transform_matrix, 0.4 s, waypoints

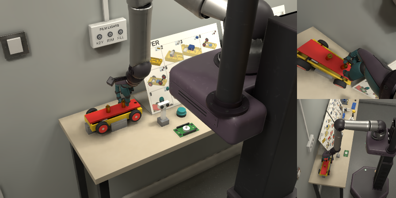R 536 112 91, 0 0 -100, 100 0 0, 9, tips 9 31 123, 22 65 126, 6 44 69, -10 42 62, -22 40 56. Base. Camera -474 590 884, 71 -41 -57, -51 -86 -1
matrix: -0.003 1.000 -0.004 0.536 1.000 0.003 0.001 0.112 0.001 -0.004 -1.000 0.091; gripper: 0.009; thumb: 0.009 0.031 0.123; index: 0.022 0.065 0.126; middle: 0.006 0.044 0.069; ring: -0.010 0.042 0.062; little: -0.022 0.040 0.056
base: 0.000 0.000 0.000

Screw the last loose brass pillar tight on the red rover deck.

matrix: -0.003 1.000 -0.004 0.536 1.000 0.003 0.001 0.112 0.001 -0.004 -1.000 0.092; gripper: 0.000; thumb: 0.013 0.051 0.122; index: 0.022 0.045 0.122; middle: 0.006 0.044 0.068; ring: -0.010 0.041 0.061; little: -0.021 0.040 0.056
base: 0.000 0.000 -0.001
